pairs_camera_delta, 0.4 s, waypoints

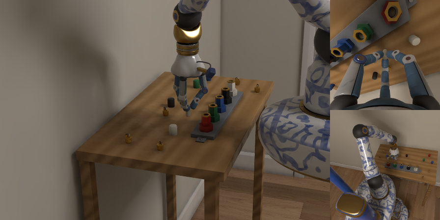R 64 -15 1516, 2 92 39, -99 8 -13, 9, tips 0 -12 147, 10 6 146, -11 7 147. Base. Camera 625, -3 -92 -38

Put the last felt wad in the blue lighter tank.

position x=+59 y=-50 z=+12 rotation rx=-0.1 ry=+0.1 rz=+0.0 grip=-9 thumb thumb_x=+0 thumb_y=+15 thumb_z=-10 index index_x=-19 index_y=-12 index_z=-14 middle middle_x=+19 middle_y=-12 middle_z=-14 | base forward=+0 left=+0 turn_left=+0.0
